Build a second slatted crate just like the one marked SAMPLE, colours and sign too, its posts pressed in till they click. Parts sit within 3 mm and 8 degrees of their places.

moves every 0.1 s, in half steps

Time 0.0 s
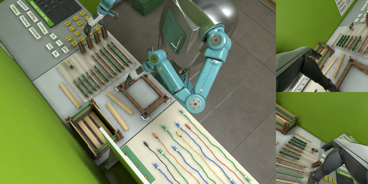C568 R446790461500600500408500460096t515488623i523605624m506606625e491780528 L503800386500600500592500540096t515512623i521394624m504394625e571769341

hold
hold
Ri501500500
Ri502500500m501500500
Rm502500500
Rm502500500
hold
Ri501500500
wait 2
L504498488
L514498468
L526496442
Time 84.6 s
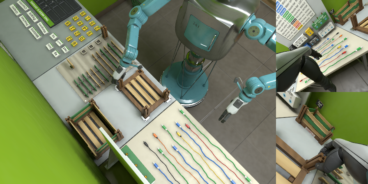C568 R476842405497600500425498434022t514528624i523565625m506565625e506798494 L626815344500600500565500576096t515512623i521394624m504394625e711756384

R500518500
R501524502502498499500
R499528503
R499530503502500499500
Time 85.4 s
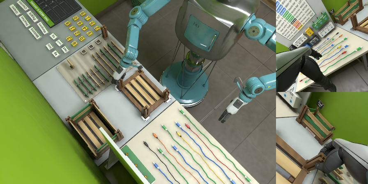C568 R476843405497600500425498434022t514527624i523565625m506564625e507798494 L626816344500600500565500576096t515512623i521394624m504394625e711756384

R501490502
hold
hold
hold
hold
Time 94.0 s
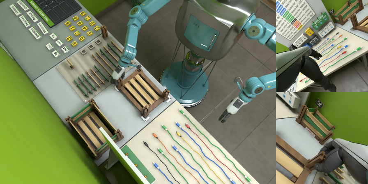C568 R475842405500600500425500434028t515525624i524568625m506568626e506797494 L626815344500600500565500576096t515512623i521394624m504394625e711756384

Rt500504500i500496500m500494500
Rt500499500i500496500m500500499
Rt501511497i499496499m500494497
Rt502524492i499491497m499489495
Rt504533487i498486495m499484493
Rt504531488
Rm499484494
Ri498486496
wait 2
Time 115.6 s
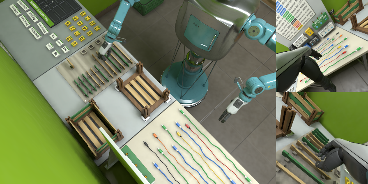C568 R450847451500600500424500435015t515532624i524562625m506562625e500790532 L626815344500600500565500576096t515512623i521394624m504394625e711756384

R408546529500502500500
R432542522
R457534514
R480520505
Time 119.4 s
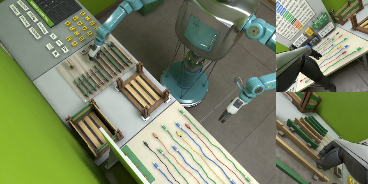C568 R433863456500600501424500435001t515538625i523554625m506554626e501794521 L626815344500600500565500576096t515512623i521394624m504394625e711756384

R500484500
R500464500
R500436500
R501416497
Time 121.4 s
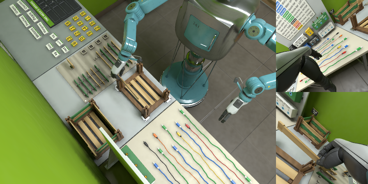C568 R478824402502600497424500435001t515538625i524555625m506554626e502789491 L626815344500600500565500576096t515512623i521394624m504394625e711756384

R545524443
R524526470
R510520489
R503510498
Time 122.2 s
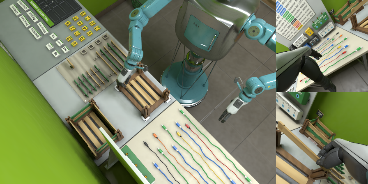C568 R485829393503600496424500435001t515538625i524555625m506554626e507791484 L626815344500600500565500576096t515512623i521394624m504394625e711756384

R502510499489490504500
R501516502
R499516503
R499514503
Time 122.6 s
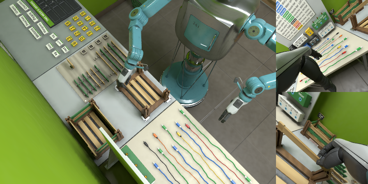C568 R485832393501600492427495432001t515538625i524555625m506554626e507793487 L626815344500600500565500576096t515512623i521394624m504394625e711756384

R498512504
R498510501502500503500
R500508500505500504500
R502506499
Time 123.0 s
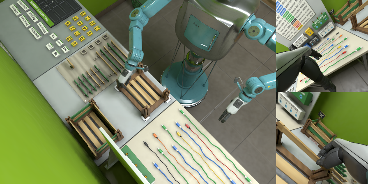C568 R485834394500600494427496432001t515538625i524555625m506554626e507794487 L626815344500600500565500576096t515512623i521394624m504394625e711756384

R502504499501500502500
hold
hold
hold
R500506500503500501500
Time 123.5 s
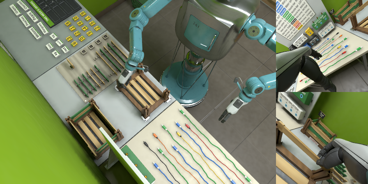C568 R485835394499600494427495432001t515538625i524555625m506554626e507794486 L626815344500600500565500576096t515512623i521394624m504394625e711756384

R500510500504498502500
R501508497
R502506496501500502500
R502506499500500500500
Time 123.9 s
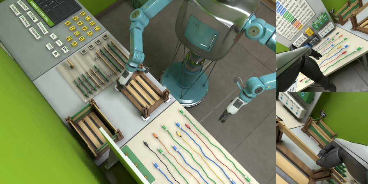C568 R485836393497600496427496431001t515538625i524555625m506554626e508794485 L626815344500600500565500576096t515512623i521394624m504394625e711756384

R500508500498500497500
R498508501
R497510502
R498520504501500502500
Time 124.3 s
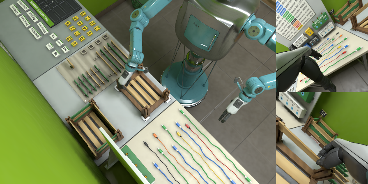C568 R485838394499600495427496431001t515538625i524555625m506554626e508795486 L626815344500600500565500576096t515512623i521394624m504394625e711756384

R499534503e504506502
R500552500
R500564500
R500570500501500502500
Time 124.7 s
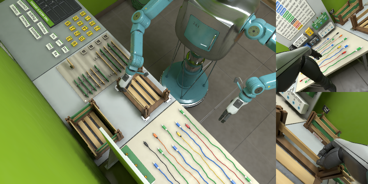C568 R485850394498600496427496431001t515538625i524555625m506554626e510798486 L626815344500600500565500576096t515512623i521394624m504394625e711756384

R500564500
R500546500
R500528500t500512496i498494498m500495498
R498512501t500504499i499498499m500498499
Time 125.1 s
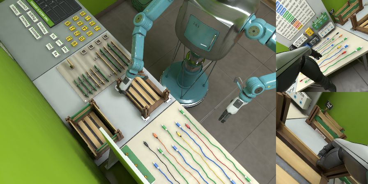C568 R485858394498600496427496431001t515538625i524555625m507554626e513801485 L626815344500600500565500576096t515512623i521394624m504394625e711756384

R500504500t500499500i500501500m500501500
Rt500499500i501501500m500501500
Rt500498500i500502500m500502500
Rt500498500i500503500m500502500
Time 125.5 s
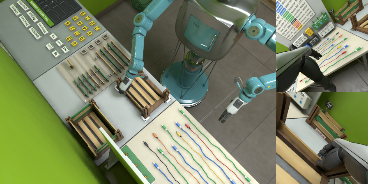C568 R485859394498600496427496431005t515536625i524557625m507556626e514801485 L626815344500600500565500576096t515512623i521394624m504394625e711756384

Rt500495500i500506500m500507500
R500500500t500496500i500504500m500506500
Rt500498500
Rm500501499
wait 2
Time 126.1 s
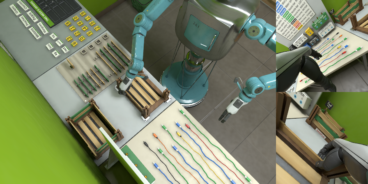C568 R485859394498600496427496431014t515532625i524561625m507562625e514801485 L626815344500600500565500576096t515512623i521394624m504394625e711756384

hold
R500480500
R500454500i500501500
R500424500
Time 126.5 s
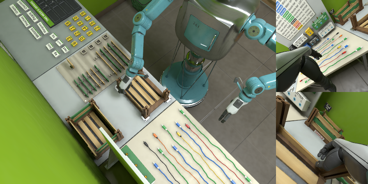C568 R485852394497600496427495431014t515532625i524561625m507562625e512800485 L626815344500600500565500576096t515512623i521394624m504394625e711756384

R498404501e471464506
R498392504
R492396514
R479428543500502500500
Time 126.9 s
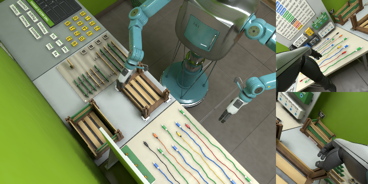C568 R484831396497600496427495431015t515532625i524562625m507562625e506793487 L626815344500600500565500576096t515512623i521394624m504394625e711756384

R463466574
R453502593500502500500
R450522595
R451532594500502500500e482496595
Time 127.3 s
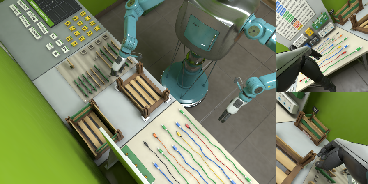C568 R474832415497600495426494433015t515532625i524562625m507562625e501793504 L626815344500600500565500576096t515512623i521394624m504394625e711756384

R451536594501502502500
R451538594499502503500
R451540594
R451540594500502500500
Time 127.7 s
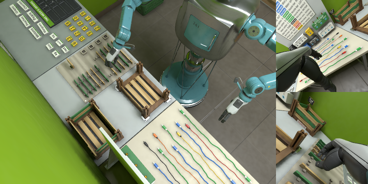C568 R463840435495600495426493434015t515532625i524562625m507562625e499791524 L626815344500600500565500576096t515512623i521394624m504394625e711756384

R453540593500502500500
R453542593499502503500
R452544592
R452546592500502500500
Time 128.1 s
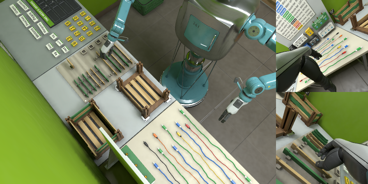C568 R453849455494600495425492434015t515532625i524562625m507562625e501787538 L626815344500600500565500576096t515512623i521394624m504394625e711756384

R456546587500502500500
R467542566
R478532541498502501500
R491518520
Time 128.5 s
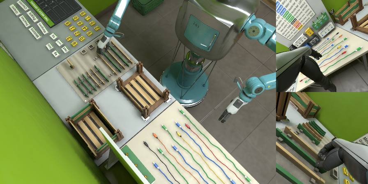C568 R447857467494600494424491436015t515532625i524562625m507562625e502785545 L626815344500600500565500576096t515512623i521394624m504394625e711756384

R497506507
R498502501
hold
hold
hold
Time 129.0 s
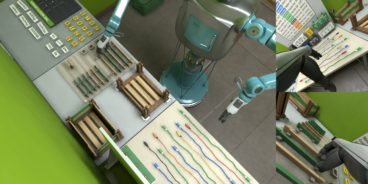C568 R447857467493600494424491436015t515532625i524562625m507562625e502785545 L626815344500600500565500576096t515512623i521394624m504394625e711756384

R501512502503500501500
R501524502
R501528502
R502526499e499506491
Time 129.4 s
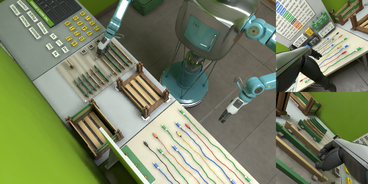C568 R447862468493600495424492435015t515532625i524562625m507562625e503787544 L626815344500600500565500576096t515512623i521394624m504394625e711756384

R500516500e499502494
hold
Rm500501501
Rt500505500i500497500m500499501
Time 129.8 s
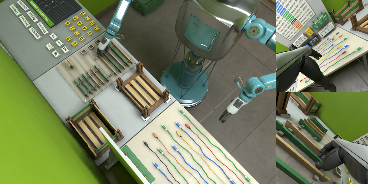C568 R447862468493600495424491435014t515532625i524562625m507562625e502787543 L626815344500600500565500576096t515512623i521394624m504394625e711756384

Rt500507500i500495500m500496501
Rt500507499i500495500m500495500
Rt500507499i500495500m500495500
Rt500504500i500495500m500494500
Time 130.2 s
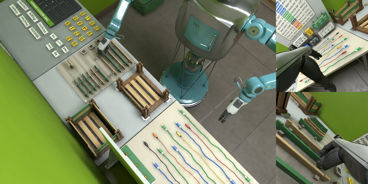C568 R447863468493600495424491435003t515539625i524557626m507557626e502787543 L626815344500600500565500576096t515512623i521394624m504394625e711756384

Rt500503499i500498499m500498499
Rt501509496i499496498m499497497
Rt502516493i498495497m499495496
Rt502516493i498493497m499493496
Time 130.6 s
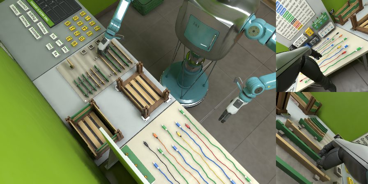C568 R447863468493600495424492435001t515540624i524556625m506556625e502787543 L626815344500600500565500576096t515512623i521394624m504394625e711756384

Rt502515494
Rt502514495
hold
hold
R500484500
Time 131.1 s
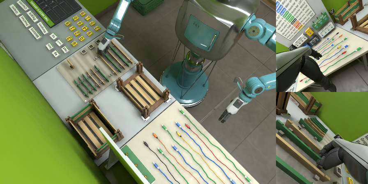C568 R447863468493600495424492435001t515540624i524556625m506556625e502787543 L626815344500600500565500576096t515512623i521394624m504394625e711756384

R501464497
R506440487
R513426471
R524424451499500498500
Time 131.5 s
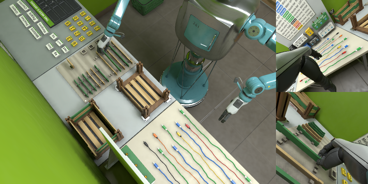C568 R448852465493600495424491436001t515540624i524556625m506556625e501783545 L626815344500600500565500576096t515512623i521394624m504394625e711756384

R536432432
R542440419
R545448415499498498500
R545454412
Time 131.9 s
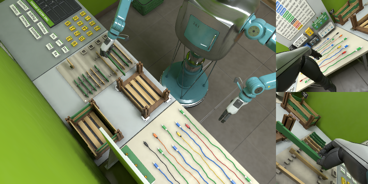C568 R457838449494600494424492435001t515540624i524556625m506556625e499785537 L626815344500600500565500576096t515512623i521394624m504394625e711756384

R546460410497500499500
R547464407e493518422
R549468406499500498500
R549472406
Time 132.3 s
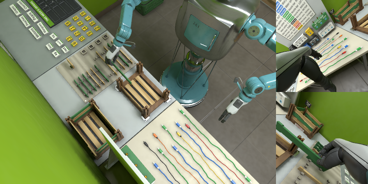C568 R467830429495600493424491435001t515540624i524556625m506556625e498789521 L626815344500600500565500576096t515512623i521394624m504394625e711756384

R549476406497500499500
R550480405
R550484405497500499500
R550492405
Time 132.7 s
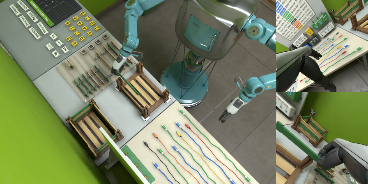C568 R477826409496600492424491436001t515540624i524556625m506556625e501792502 L626815344500600500565500576096t515512623i521394624m504394625e711756384

R546502410499498498500e525498413
R534512433e521498438
R522518459
R510514482
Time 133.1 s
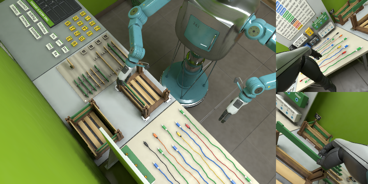C568 R485828394497600492424492435001t515540624i524556625m506556625e506792487 L626815344500600500565500576096t515512623i521394624m504394625e711756384

R503506493
hold
R500502500t501514495m500494498
hold
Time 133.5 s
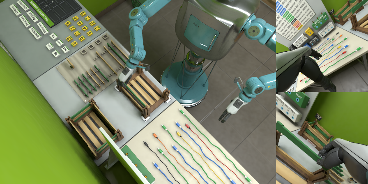C568 R485829393496600491425492435001t515540624i524556625m506556625e506792487 L626815344500600500565500576096t515512623i521394624m504394625e711756384

hold
hold
R503506501496500498500
R505512504493500497500
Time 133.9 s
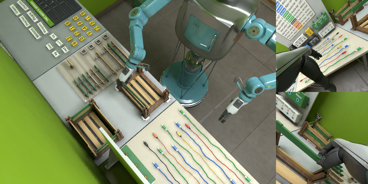C568 R486829393497599490425491435001t515540624i524556625m507556625e506793487 L626815344500600500565500576096t515512623i521394624m504394625e711756384

R503516505
R499516503499500498500
R497514502
R497510502
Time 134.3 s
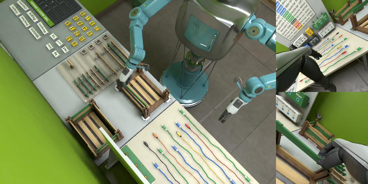C568 R486833394498599488424491435001t515540624i524556625m507556625e507795489 L626815344500600500565500576096t515512623i521394624m504394625e711756384

R498510504502500503500
R500510500505500504500
hold
R501502497501500502500
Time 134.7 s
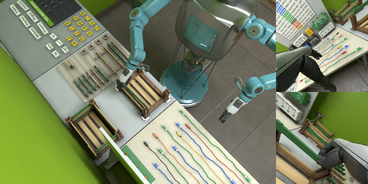C568 R486834394497599491424491435001t515540624i524556625m507556625e507795488 L626815344500600500565500576096t515512623i521394624m504394625e711756384

hold
hold
hold
R500500500500502500500
hold
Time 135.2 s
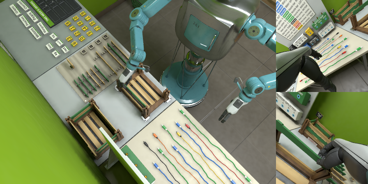C568 R486835394496599491424491435001t515540624i524556625m507556625e507795488 L626815344500600500565500576096t515512623i521394624m504394625e711756384

R500500500500504500500
hold
R499502498503502501500
hold
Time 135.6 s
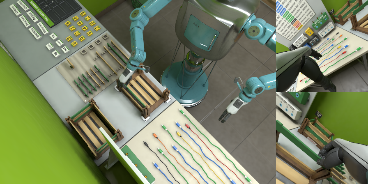C568 R485835394496600491423491437001t515540624i524556625m507556625e508795487 L626815344500600500565500576096t515512623i521394624m504394625e711756384

R500500500501500502500
hold
hold
hold
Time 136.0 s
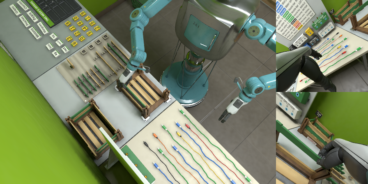C568 R485835394495600492423491437001t515540624i524556625m507556625e508795487 L626815344500600500565500576096t515512623i521394624m504394625e711756384

R500504500503500505500
R503508501504500507500
R503508498503500505500
R503506498
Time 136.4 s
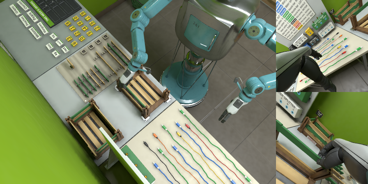C568 R486836394491599494423489437001t515540624i524556625m507556625e508795486 L626815344500600500565500576096t515512623i521394624m504394625e711756384

R502506499499500498500t502514495m499493497
R500508500
R499508503
R498508504
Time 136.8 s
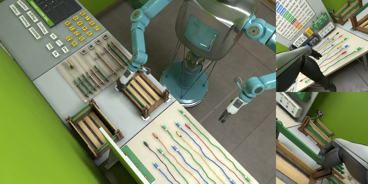C568 R486838394492599494423490437001t515540624i524556625m507556625e509796487 L626815344500600500565500576096t515512623i521394624m504394625e711756384

R497518502
R498532501
R500546500501500502500
R500554500
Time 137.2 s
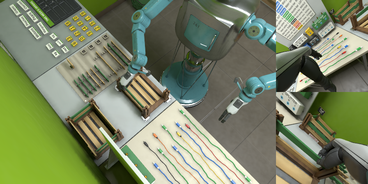C568 R486845394492599494424490436001t515540624i524556625m507556625e510798487 L626815344500600500565500576096t515512623i521394624m504394625e711756384

R498544501
R498526501t501510496i499495498m499495497
R499512503t500504499i500498499m500498499
Rt500499500i500501500m500501500
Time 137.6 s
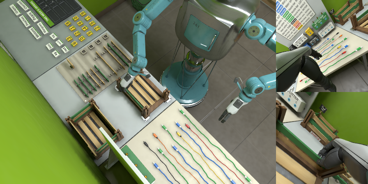C568 R486850394491599494424489436002t515539624i524556625m507557625e512801487 L626815344500600500565500576096t515512623i521394624m504394625e711756384

Rt500499500i500501500m500501500
Rt500498500i500502500m500502500
Rt500498500i500503500m500502500
Rt500496500i500504500m500504500
Rt500496500i500502500m500503500
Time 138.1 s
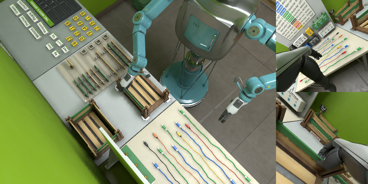C568 R485850395491599494423490437010t515535624i524561625m507561625e512801487 L626815344500600500565500576096t515512623i521394624m504394625e711756384

hold
Rt500498500
hold
Ri500501500
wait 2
R502480499e492488498
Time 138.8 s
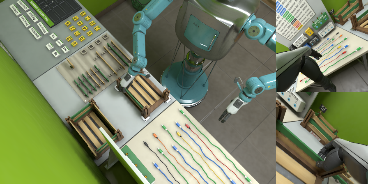C568 R486850395492599494423490436013t515533624i524562625m507562625e512801487 L626815344500600500565500576096t515512623i521394624m504394625e711756384

R500458500t500499500e484480500
R493430509
R485414521
R470420544502500499500
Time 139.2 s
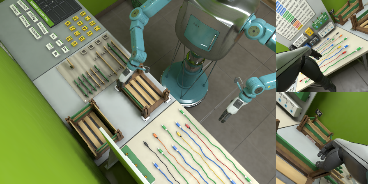C568 R483835397491599494424489436014t515532624i524562625m507562625e507796489 L626815344500600500565500576096t515512623i521394624m504394625e711756384

R456440566502500496500
R445470584504500495500
R440496590
R438514591502500496500e479486585
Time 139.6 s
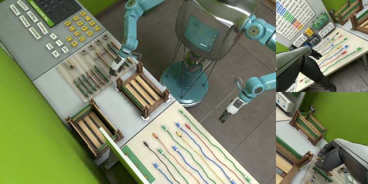C568 R472830415493600496423492436014t515532624i524562625m507562625e500792504 L626815344500600500565500576096t515512623i521394624m504394625e711756384

R440522590502500496500e482484583
R441530589502498496500
R442538586502498496500
R441542584502500496500
